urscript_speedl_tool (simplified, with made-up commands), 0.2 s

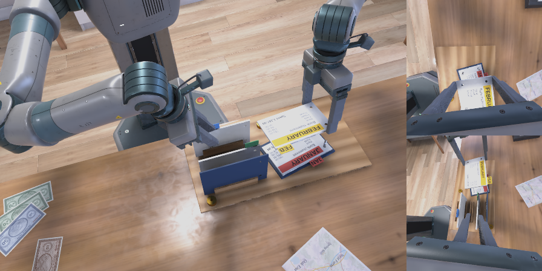R -55 653 470, 34 91 25, 17 20 -96, 24. L 220 733 572, 1 99 -12, 35 -11 -93, 104. Base. Camera 868, -9 81 58, 99 11 0

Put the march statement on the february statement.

right: speedl(in_tool([-0.093, 0.007, 0.124, -0.47, -0.13, -0.37]), a=5)
right: rq_move(207)
left: speedl(in_tool([0.037, -0.015, 0.162, 0.34, 0.10, -0.28]), a=5)
left: rq_move(67)
set_base([0.000, 0.000, 0.00])
